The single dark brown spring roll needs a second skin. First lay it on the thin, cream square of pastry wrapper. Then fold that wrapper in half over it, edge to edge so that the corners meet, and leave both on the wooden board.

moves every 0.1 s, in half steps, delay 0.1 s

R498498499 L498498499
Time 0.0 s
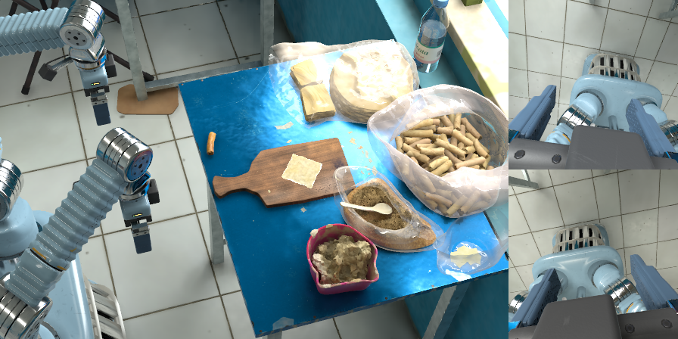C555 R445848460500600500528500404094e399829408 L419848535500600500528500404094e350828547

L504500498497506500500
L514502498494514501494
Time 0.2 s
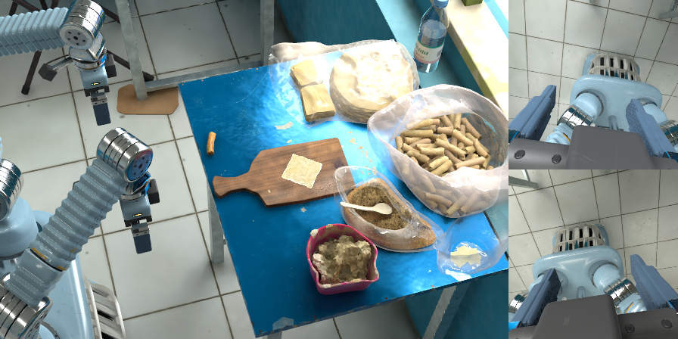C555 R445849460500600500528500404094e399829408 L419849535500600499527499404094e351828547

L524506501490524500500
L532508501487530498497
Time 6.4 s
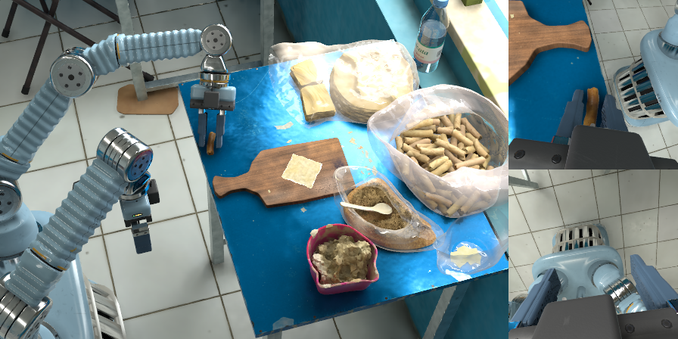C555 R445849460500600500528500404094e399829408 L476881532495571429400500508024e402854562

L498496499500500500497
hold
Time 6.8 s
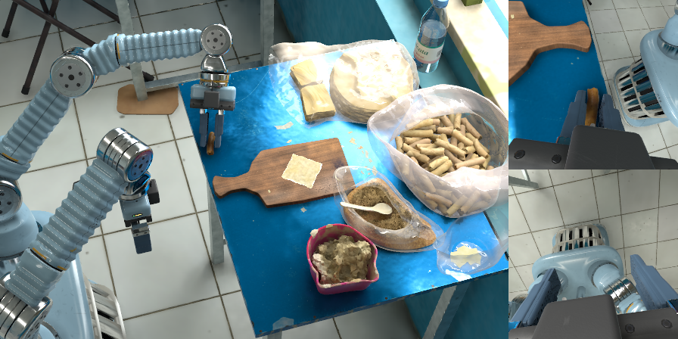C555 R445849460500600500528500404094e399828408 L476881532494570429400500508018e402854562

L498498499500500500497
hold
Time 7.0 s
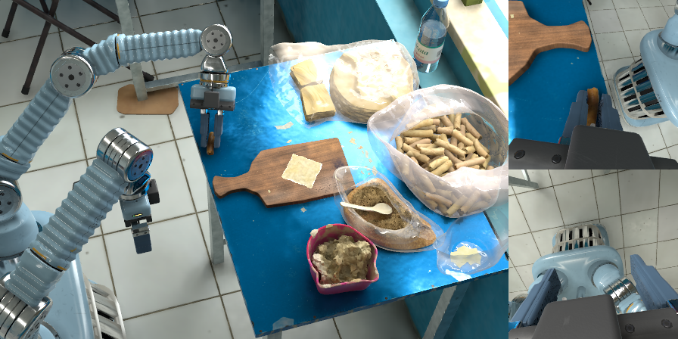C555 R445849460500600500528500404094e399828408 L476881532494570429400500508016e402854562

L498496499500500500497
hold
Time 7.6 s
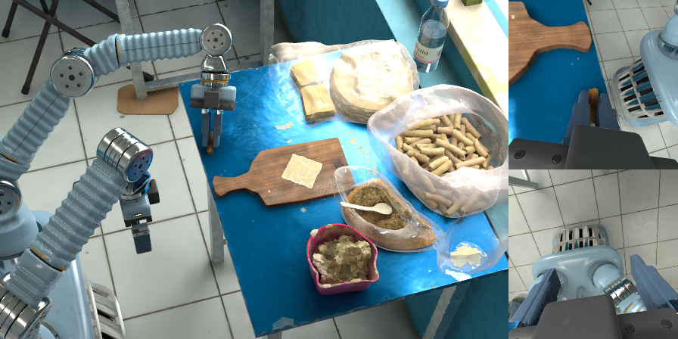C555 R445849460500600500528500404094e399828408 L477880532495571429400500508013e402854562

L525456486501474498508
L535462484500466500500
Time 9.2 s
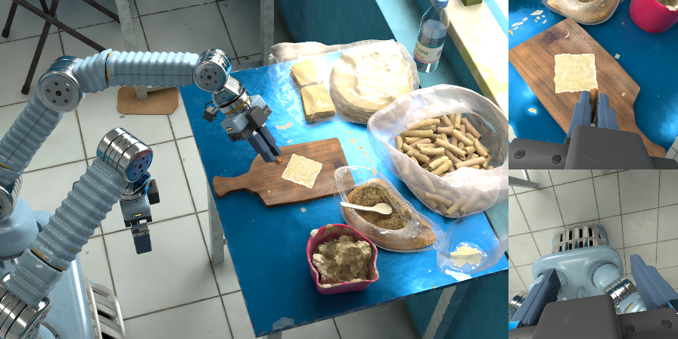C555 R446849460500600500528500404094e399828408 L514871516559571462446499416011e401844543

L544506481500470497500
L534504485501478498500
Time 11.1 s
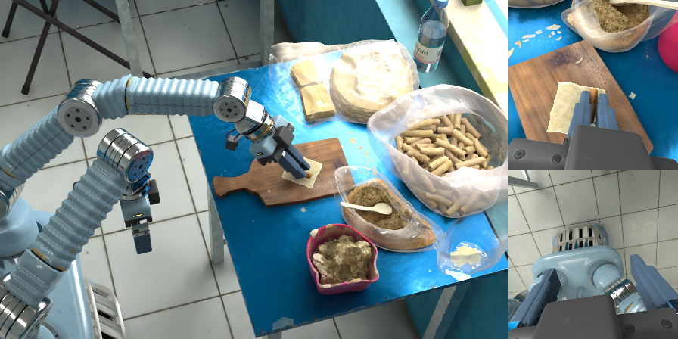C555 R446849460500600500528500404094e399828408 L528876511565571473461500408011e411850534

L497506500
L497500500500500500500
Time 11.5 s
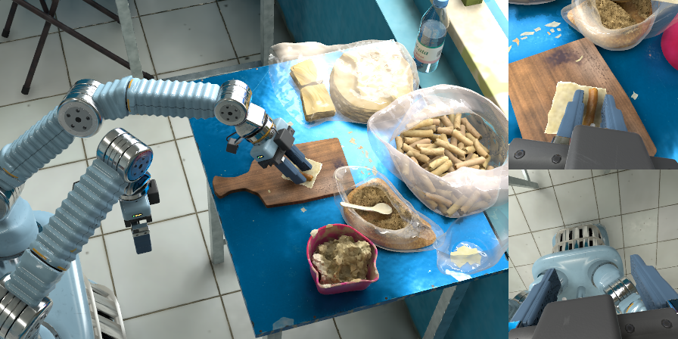C555 R446848460500600500528500404094e399828408 L528877511565571473462500408026e411850534

hold
L498492503500500500534
L495490506500500500540
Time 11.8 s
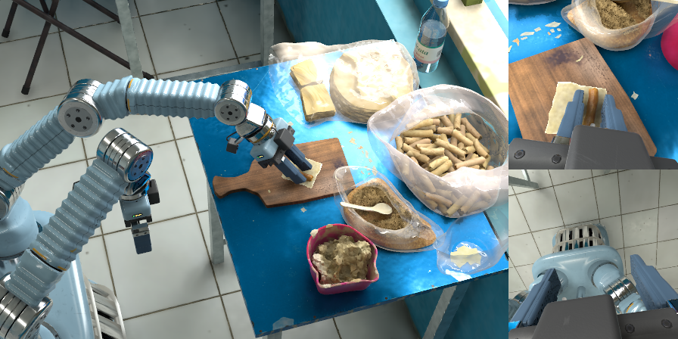C555 R446848460500600500528500404094e399828408 L528877511565571473462500408026e411850534

L499490512500500500540
L502494517500500500531
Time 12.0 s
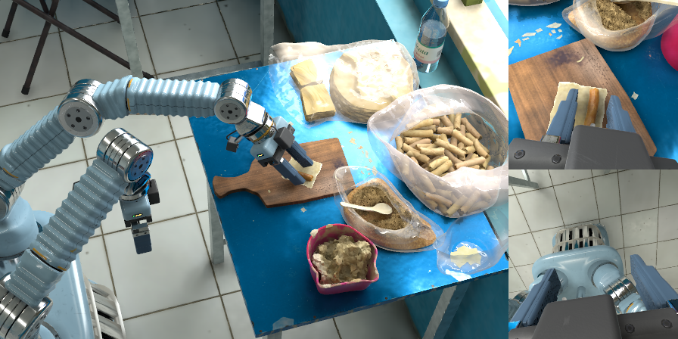C555 R446848460500600500528500404094e399828408 L528877512565571473462500408047e411850534

L506498519
L505502516
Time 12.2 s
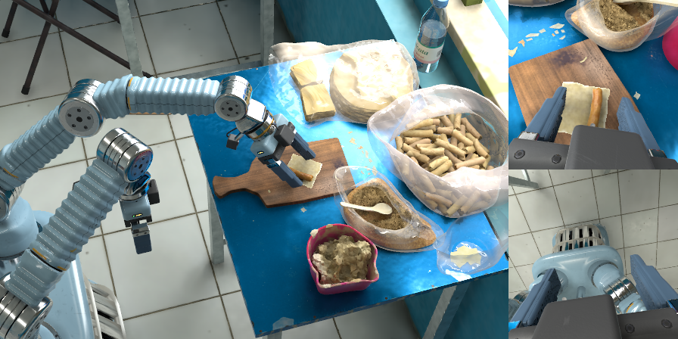C555 R446848460500600500528500404094e399828408 L528876513565571473462500408076e412851535

L501504508
L499508502
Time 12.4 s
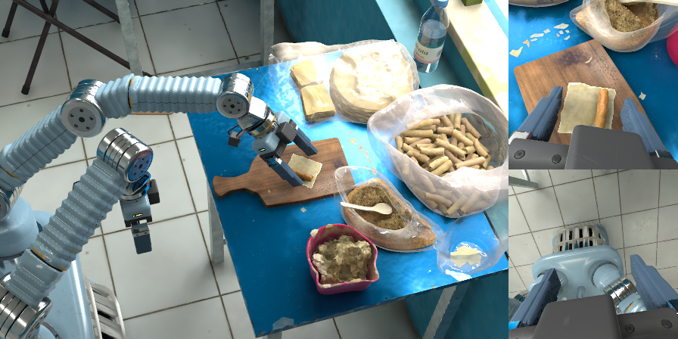C555 R446848460500600500528500404094e399828408 L529877515565571473462500408078e412852535

hold
L497500498
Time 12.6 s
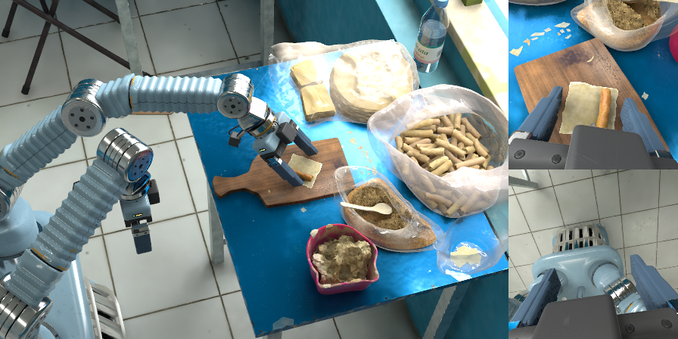C555 R446848460500600500528500404094e399828408 L529878515565571473462500408078e412852536

L496500495
L496498492
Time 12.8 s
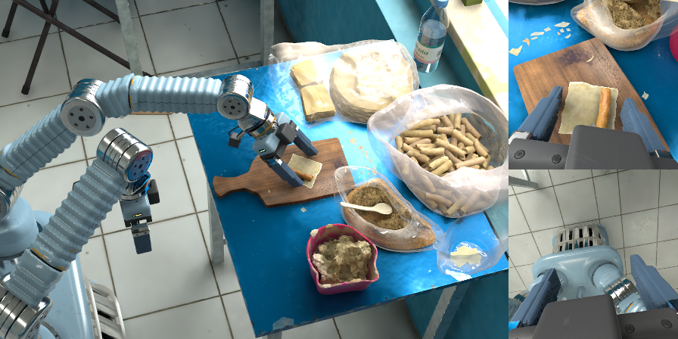C555 R446848460500600500528500404094e399828408 L529878515565571473462500408078e412851536

L494494491
L494488491
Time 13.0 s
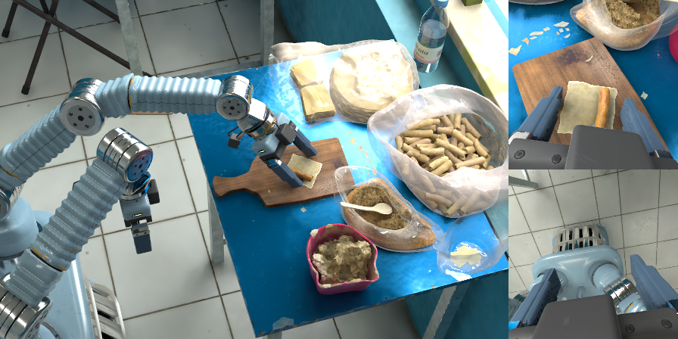C555 R445848460500600500528500404094e399828408 L529878515565571473462500408078e412851535

L496484492
L496486492
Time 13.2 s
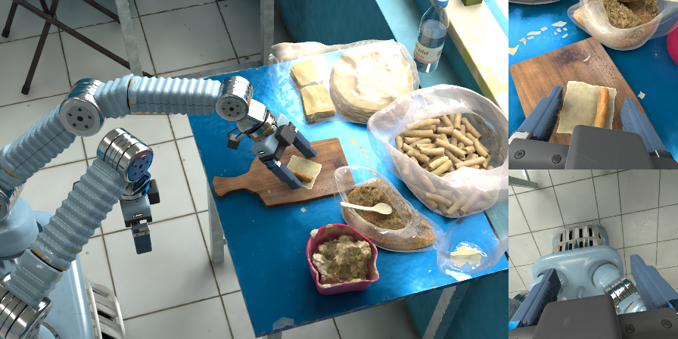C555 R446848460499600500528500404094e399829408 L528877514565571473462500408078e411851535

L496492495
hold
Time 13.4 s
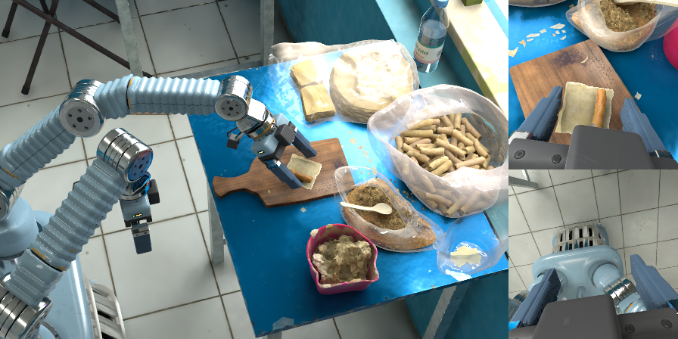C555 R446848460500600500528500404094e399828408 L528876513565571473462500408078e412851534

L497496500
L497496500500500500494
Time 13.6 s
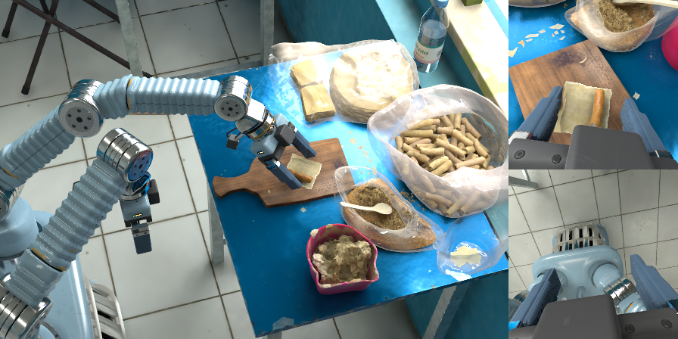C555 R446848460500600500528500404094e399828408 L528876512565571473462500408078e411851534

hold
hold
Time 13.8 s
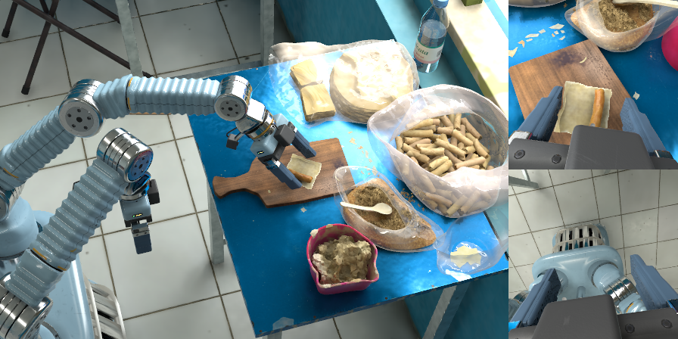C555 R446848460500600500528500404094e399828408 L528876512565571473462500408078e411851534

hold
hold
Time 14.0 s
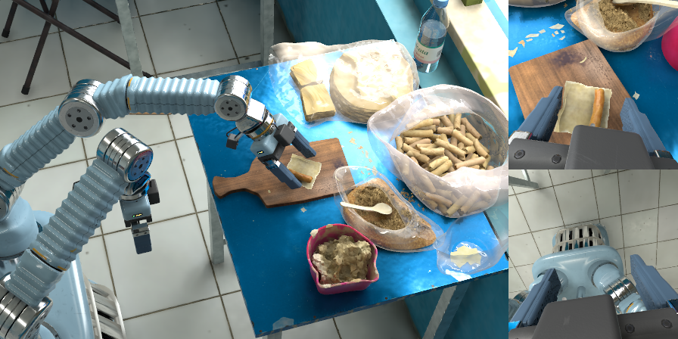C555 R446848460500600500528500404094e399828408 L528876513565571473462500408078e411851534

hold
L500496500498500499488
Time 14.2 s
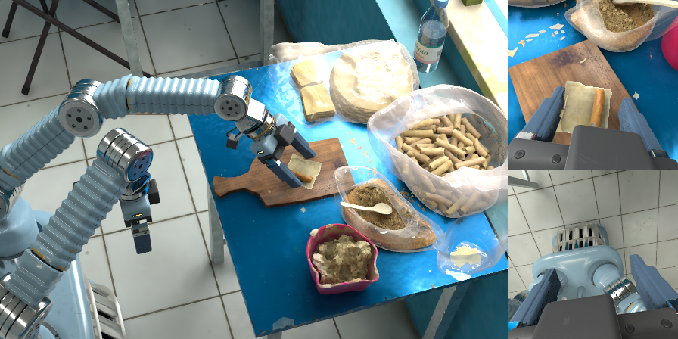C555 R446848460500600500528500404094e399828408 L528876513565571473462500408072e411851534

hold
L497498500
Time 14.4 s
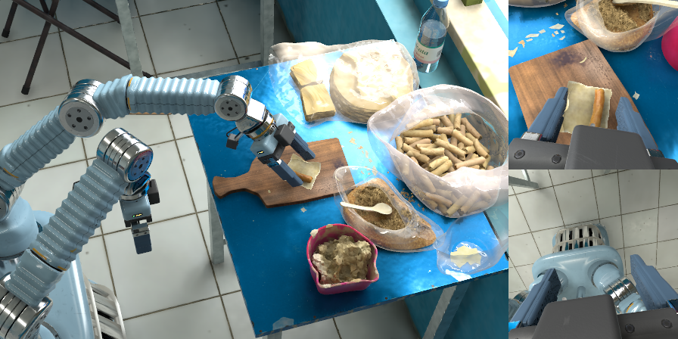C555 R446848460500600500528500404094e399828408 L528876512565571473462500408060e411851534

hold
hold
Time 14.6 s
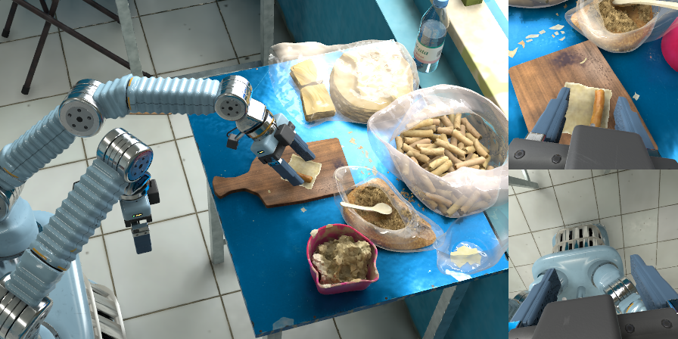C555 R446848460500600500528500404094e399828408 L528876512565571473462500408060e411850535

hold
L503484510500500500494
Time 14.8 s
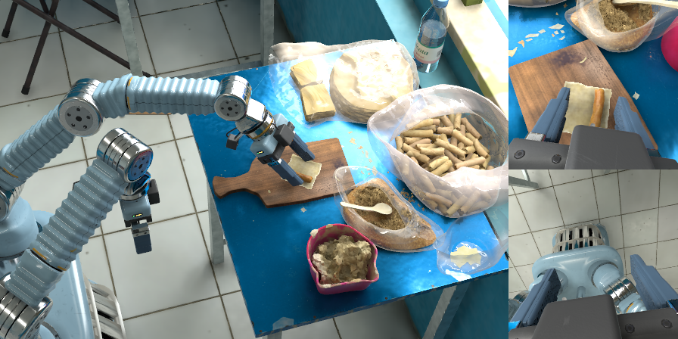C555 R446848460500600500528500404094e399828408 L528876513565571473462500408060e411850535

L507474518500500500474
L511478526
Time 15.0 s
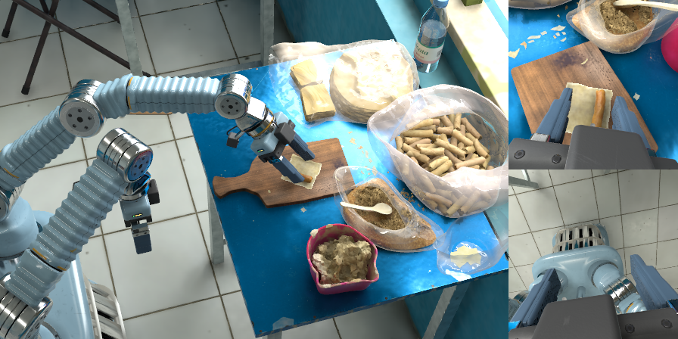C555 R446848460500600500528500404094e399828408 L529874514565571473462500408040e413852534

L511490528501500498482
L511504528
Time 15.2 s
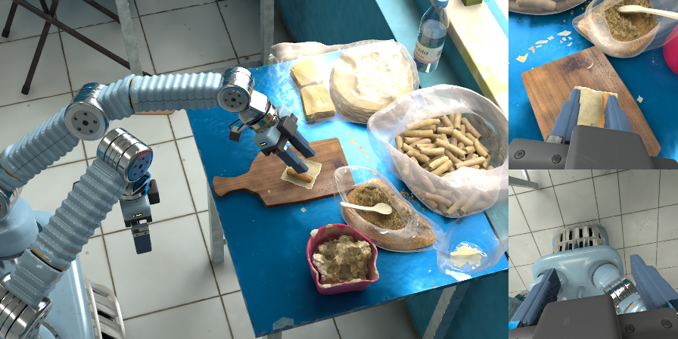C555 R446848460500600500528500404094e399828408 L530873517565571473462500408022e415854534

L508514526500500500500
L504520515
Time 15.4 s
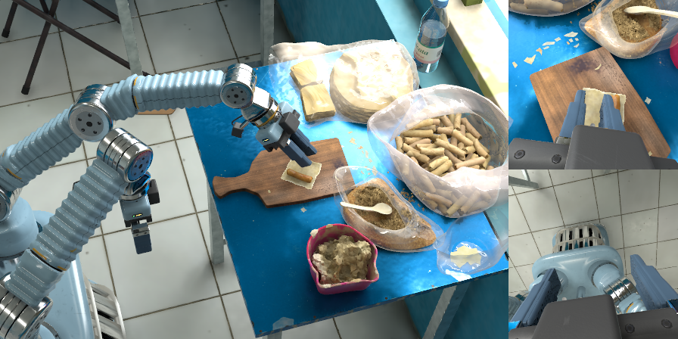C555 R446848460500600500528500404094e399828408 L531874520565571473462500408022e416856535

L501518506
L497510500
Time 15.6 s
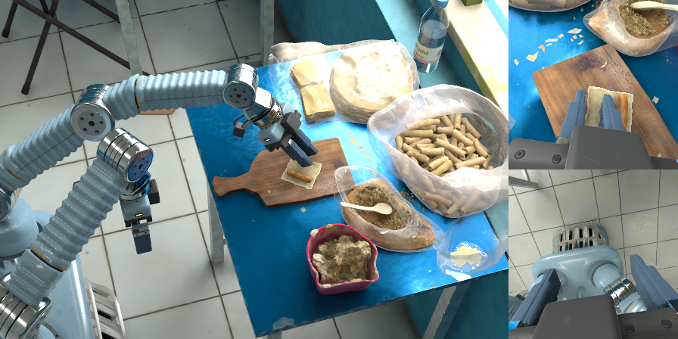C555 R446848460500600500528500404094e399828408 L531876520565571473461500408022e416856536

hold
hold
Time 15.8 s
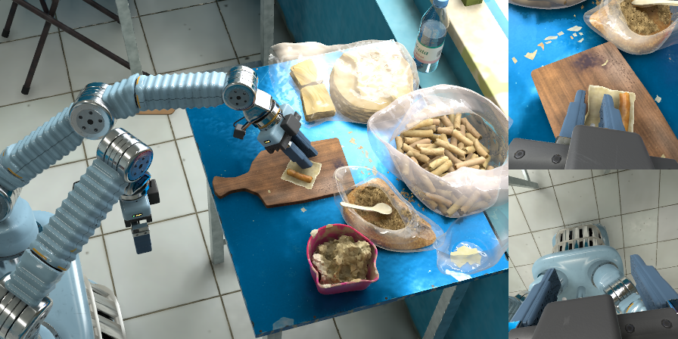C555 R446848460500600500528500404094e399828408 L531877520565571473462500408022e415856537

L498498499500500500490
hold
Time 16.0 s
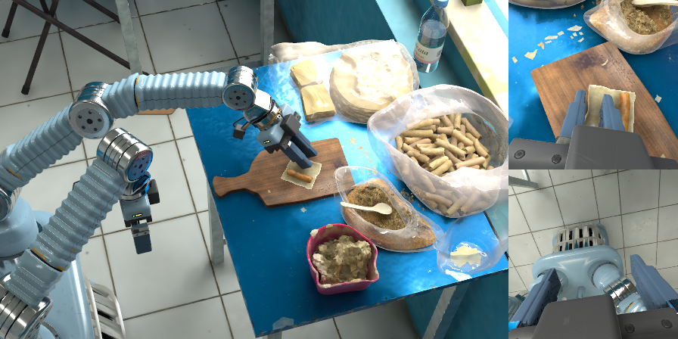C555 R446848460500600500528500404094e399828408 L531877520565571473462500408020e415855537

hold
L497496500
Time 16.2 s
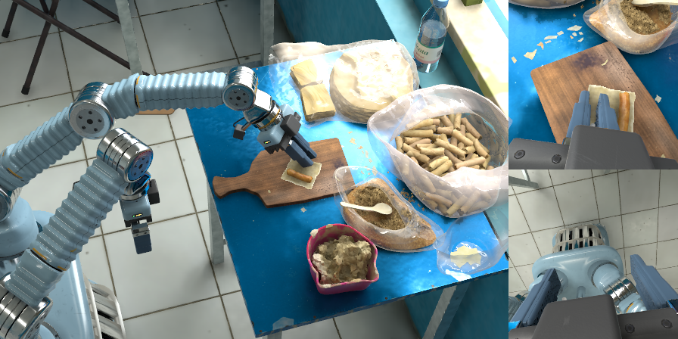C555 R446848460500600500528500404094e399828408 L531878520565571473462500408012e415855537

L497496500500500500488
hold
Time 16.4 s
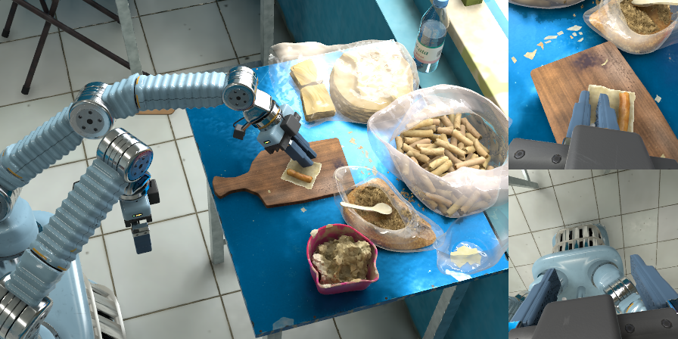C555 R446848460500600500528500404094e399828408 L531877520565571473462500408001e415855537

hold
hold
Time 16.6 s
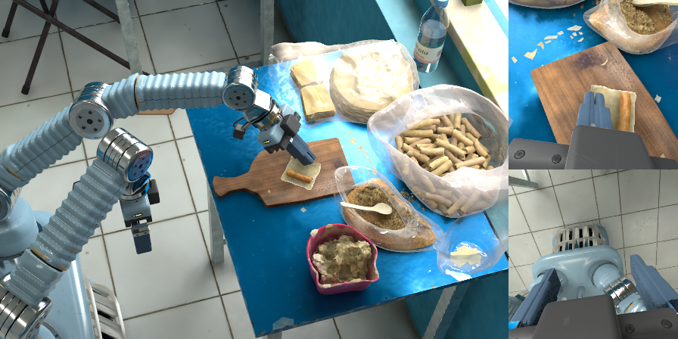C555 R446848460500600500528500404094e399828408 L531877520565571473462500408001e415855537

L498494499501500498500
L498480496504500498500
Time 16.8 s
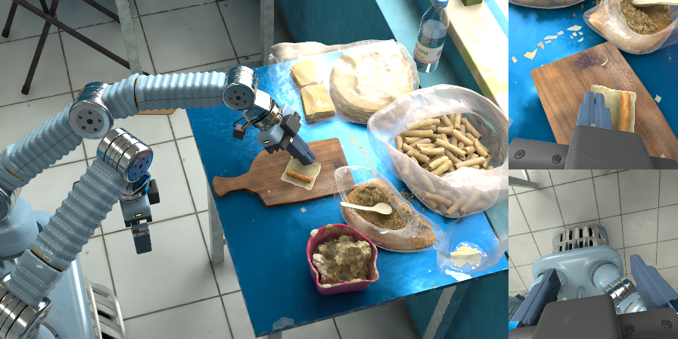C555 R446848460500600500528500404094e399828408 L531877520565571473462500408001e415855537

L494466491508500496500
L492460484518500493500
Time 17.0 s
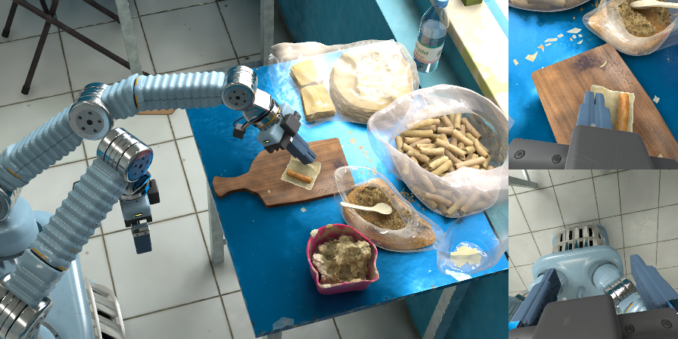C555 R446848460500600500528500404094e399828408 L531874519566571475462503408001e415855535

L488462479527500488500
L488472473532500487500
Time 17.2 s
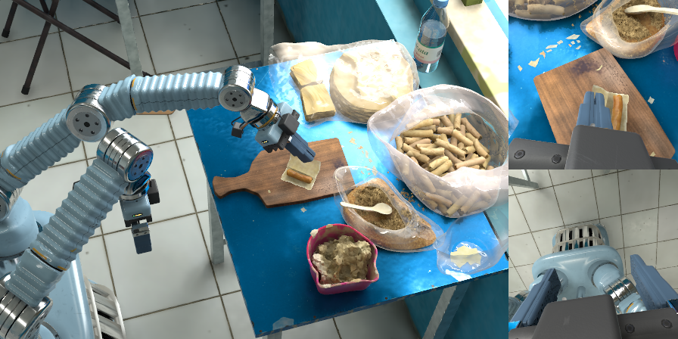C555 R446848460499600500528500404094e399828408 L530871517569570481462512408001e413852532

L484482471534500485500
L484498465532500487500
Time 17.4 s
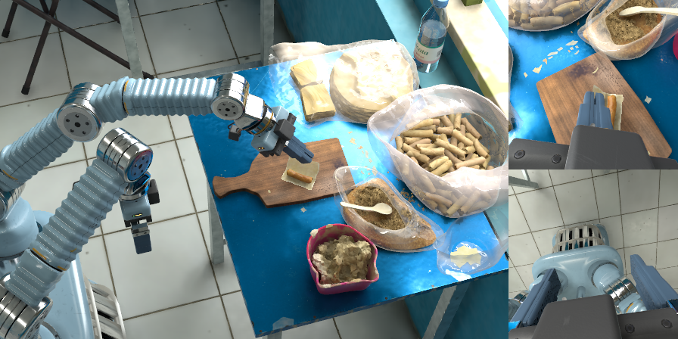C555 R445848460500600500528500404094e399828408 L529869515571569487462522410001e411850531

L482508464530500487500
L486512472522500491500
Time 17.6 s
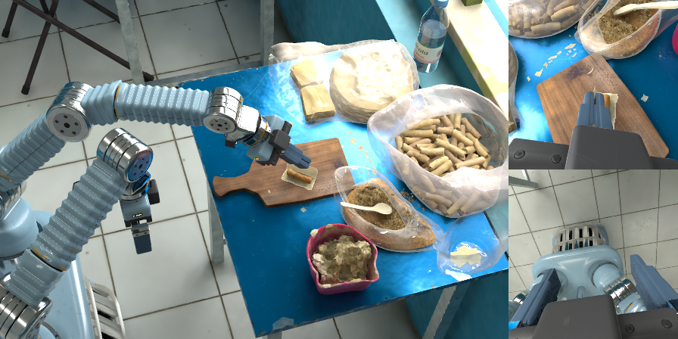C555 R445848460499600500528500404094e399828408 L528870512574567494463534413001e407846528

L489508482515500494500
L492506487511500496500
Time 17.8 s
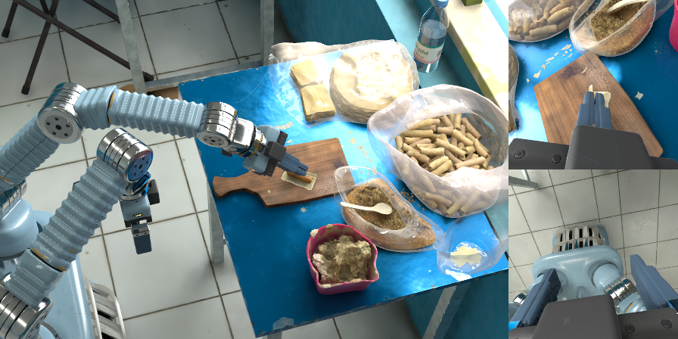C555 R446848460499600500528500404094e399828408 L527871509576564499465541416001e404843525

L491504486508500496500
L490500483507498498500
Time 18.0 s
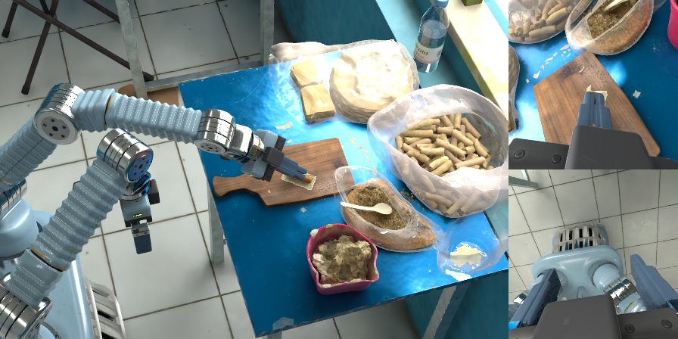C555 R446848460499600500528500404094e399828408 L526872507578563502465545418001e402841523

L488498479507500498500
L489498474507500498500
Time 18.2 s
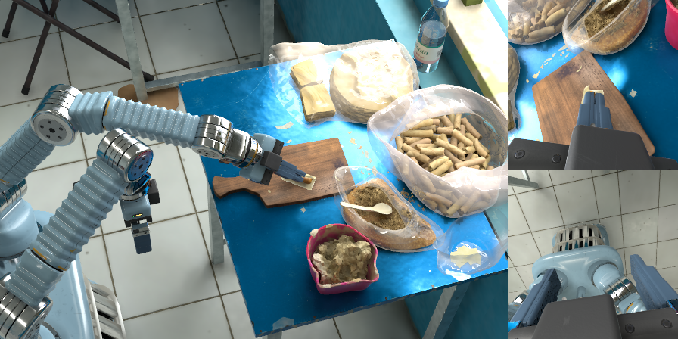C555 R446848460499600500528500404094e399828408 L525872506578562503466546418001e401841522

L488498479507500498500
L492496484
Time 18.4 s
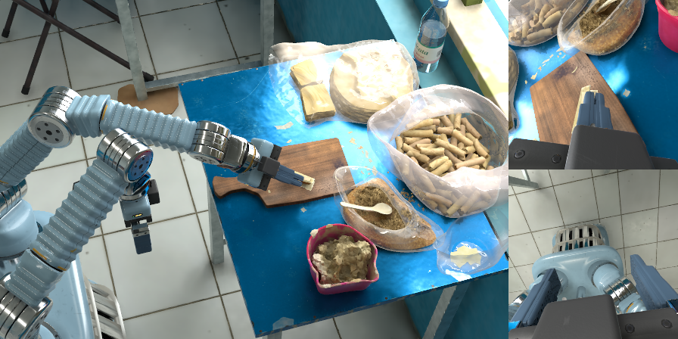C555 R446848460499600500528500404094e399828408 L524872503579562504466549419001e400840520

L495496494
hold
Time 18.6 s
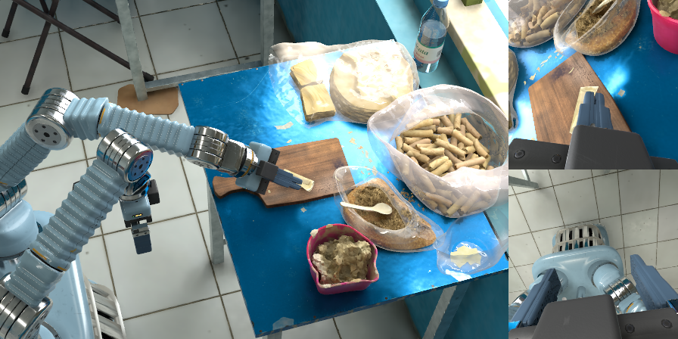C555 R446848460499600500528500404094e399828408 L524872502579561505467550420001e400840518

hold
hold
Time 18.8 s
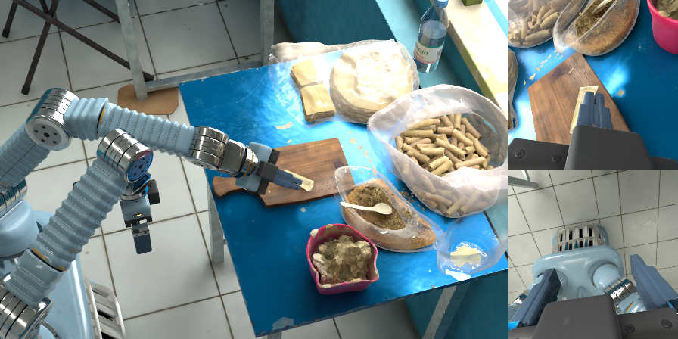C555 R446848460500600500528500404094e399828408 L524872502579561505466550420001e400840518

L499500504504500498500
L501504508508500496500
L503508510509500494500
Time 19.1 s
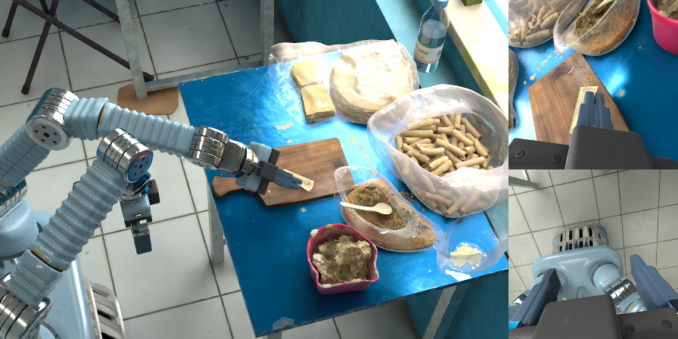C555 R446848460500600500528500404094e399828408 L524873502579561506467551421001e399840518

L503508510508500496500
hold
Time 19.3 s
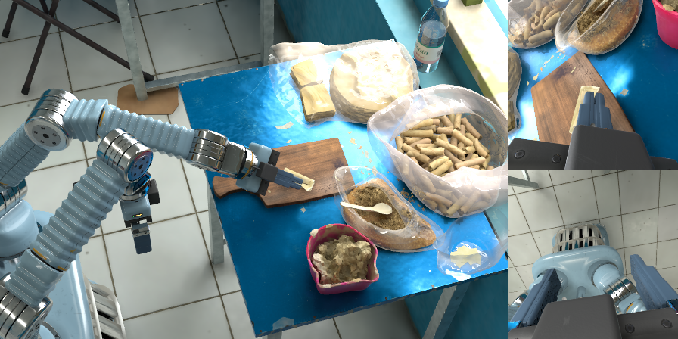C555 R446848460500600500528500404094e399828408 L524874503580559508468554422001e399839517

L498498503503500500500
hold
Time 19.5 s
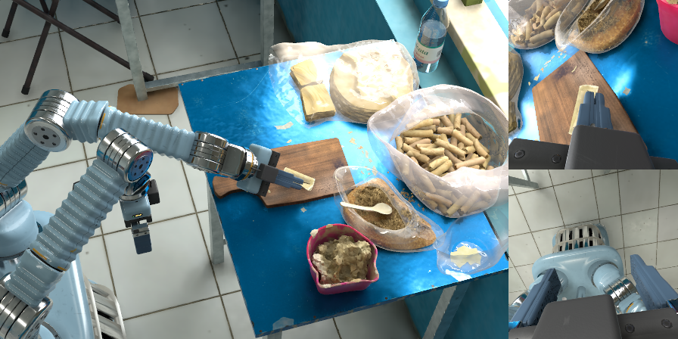C555 R446848460499600500528500404094e399828408 L524875503580559509468555423001e399839517

hold
hold
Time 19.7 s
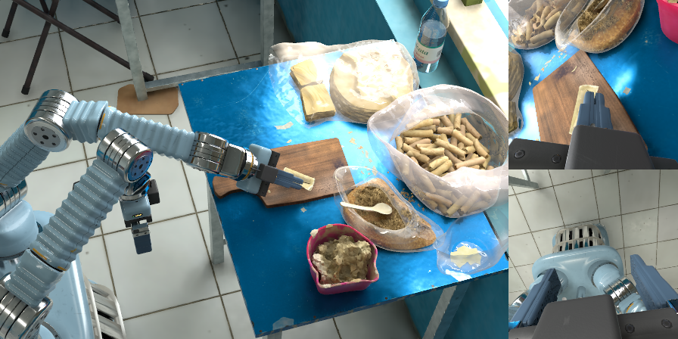C555 R446848460500600500528500404094e399828408 L524874503580559509468556423001e399839517

L499498502500500500517
hold
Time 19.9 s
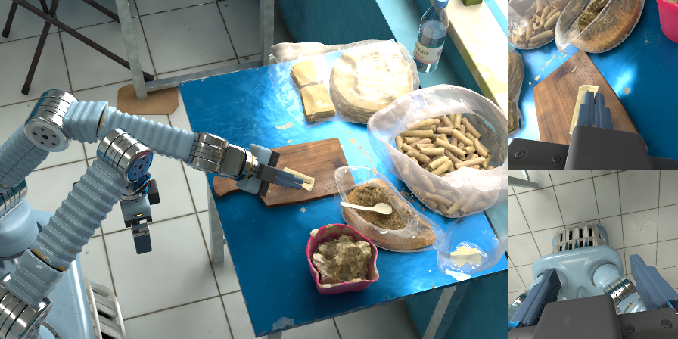C555 R446848460500600500528500404094e399828408 L524874504580559509468556423001e399839517

hold
hold
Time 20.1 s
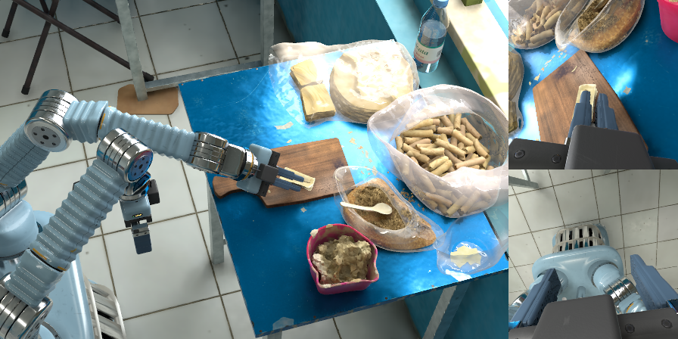C555 R446848460500600500528500404094e399828408 L524875504580559509468556423018e399839517

hold
hold
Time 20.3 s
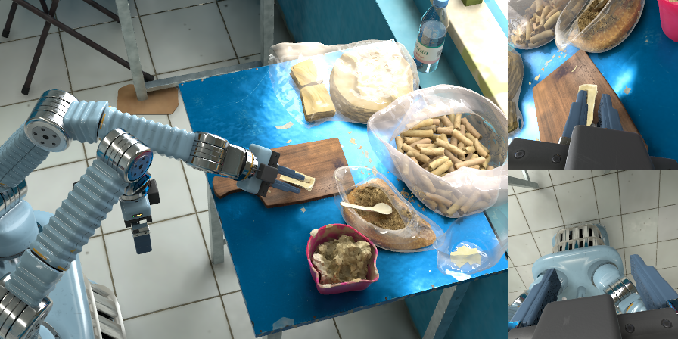C555 R446848460500600500528500404094e399828408 L524875504580559509468556423018e399839517

L498490503484500505500
L498484503469500512503
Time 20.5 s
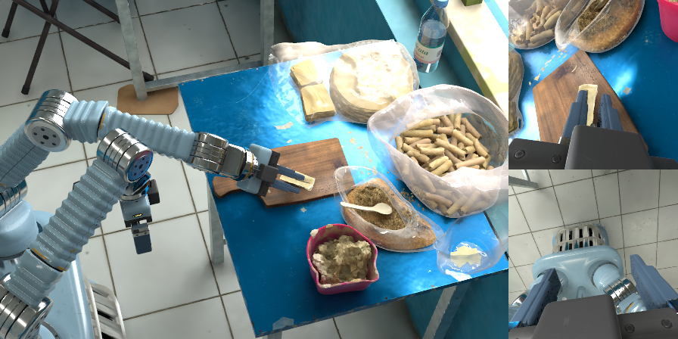C555 R446848460500600500528500404094e399829408 L524875503580559509468555423018e400840518

L500478510462500514500
L503482512462500517505
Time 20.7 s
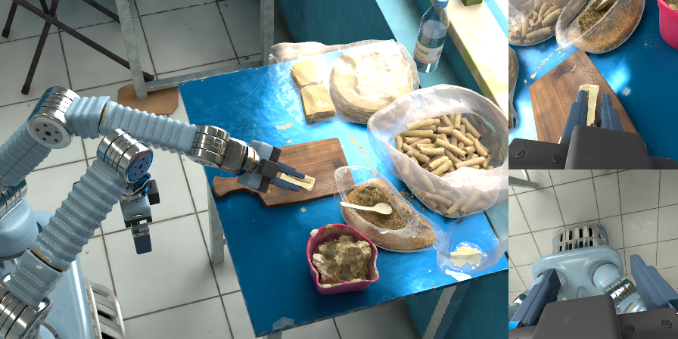C555 R446848460500600500528500404094e399828408 L524873504578562503466546418019e400840520

L506488519461500516500
L506496522461500516505
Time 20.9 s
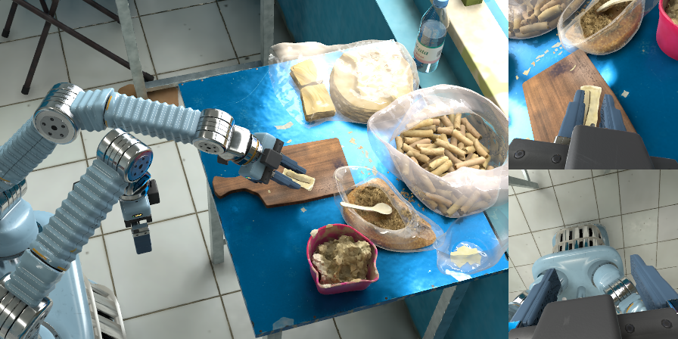C555 R446848460500600500528500404094e399828408 L525872505573568492464530412024e405844526

L506504519461500516500
L505512514464502515503
